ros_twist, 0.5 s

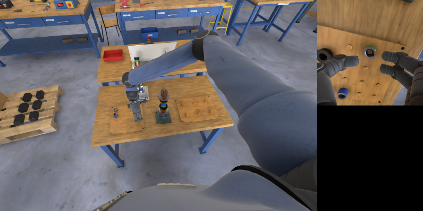R 723 41 52, -1 1 -100, -99 -15 1, 44, tips 0 -34 159, 15 32 160, -15 32 160. Base. Head -11 52. Camera 133 -17 929, 60 -11 -80, -18 -98 0

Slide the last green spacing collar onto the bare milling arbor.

twist: {linear: {x: 0.001, y: 0.000, z: -0.030}, angular: {x: 0.00, y: -0.01, z: 0.00}}
gripper: {position: 0.044}
thumb: {thumb_x: 0.000, thumb_y: 0.000, thumb_z: 0.000}
index: {index_x: 0.000, index_y: 0.000, index_z: 0.000}
middle: {middle_x: 0.000, middle_y: 0.000, middle_z: 0.000}
cmd_vel: {linear: {x: 0.000, y: 0.000}, angular: {z: 0.000}}
head: {pan: 0.00, tilt: 0.00}
